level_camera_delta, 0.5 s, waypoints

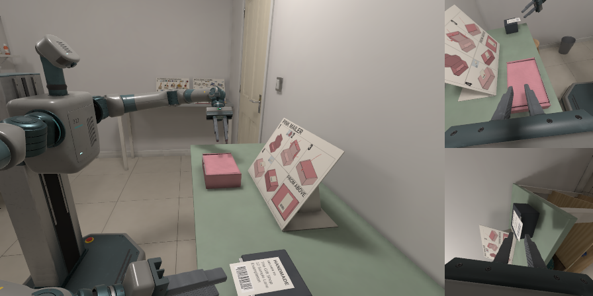R -3 385 302, 80 32 50, -33 94 -7, 31. L 8 331 1011, 12 71 -70, -99 3 -14, 31. Base. Camera 1303, 1 35 94, 100 -3 0

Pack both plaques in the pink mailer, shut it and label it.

R540515525500500500497 L500500500500500501500 B500500500
